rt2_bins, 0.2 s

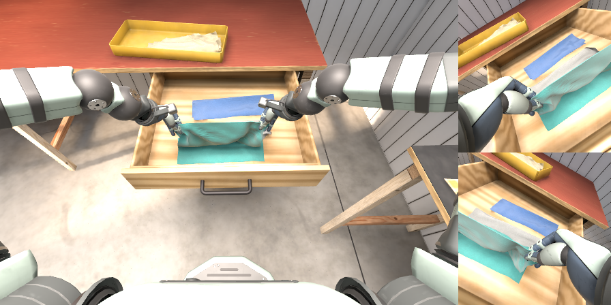R 528 -97 863, -17 39 -90, 97 -7 -22, 0, tips 15 39 105, 19 45 106, 4 34 103, -10 39 102. L 513 142 861, -19 -38 -90, -98 -3 21, 0, tips 12 -40 104, 19 -43 106, 3 -40 106, -11 -38 102. Base. Head 0 58. Camera 124 0 1369, 53 0 -85, 0 -100 0

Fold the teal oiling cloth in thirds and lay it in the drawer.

0 119 128 126 129 133 129 254 128 128 128 128 128 128 128 128 128 128 128 128 119 128 127 128 134 129 255 128 128 128 128 128 128 128 128 128 128 128 128 128 128 128 128 128
